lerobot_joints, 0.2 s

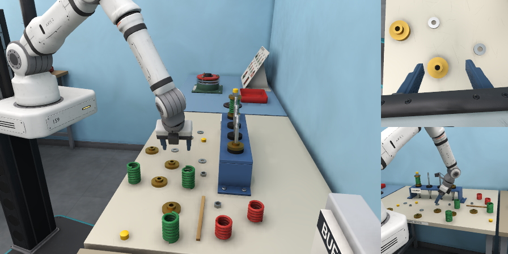R joints 5 52 98 39 49 37, 583 63 82, -14 49 -86, 96 29 1, 72. Torso joints 591. Base. Camera 928 -724 507, -32 87 -38, 94 35 1
{"j1.pos": 4.9, "j2.pos": 52.2, "j3.pos": 97.8, "j4.pos": 39.1, "j5.pos": 49.3, "j6.pos": 36.9, "grip.pos": 65, "t1.pos": 590.6, "forward.pos": 0.0, "left.pos": 0.0, "turn_left.pos": 0.0}

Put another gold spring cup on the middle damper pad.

{"j1.pos": 3.8, "j2.pos": 55.8, "j3.pos": 96.7, "j4.pos": 35.0, "j5.pos": 50.1, "j6.pos": 31.4, "grip.pos": 65, "t1.pos": 590.6, "forward.pos": 0.1, "left.pos": 0.0, "turn_left.pos": 0.0}
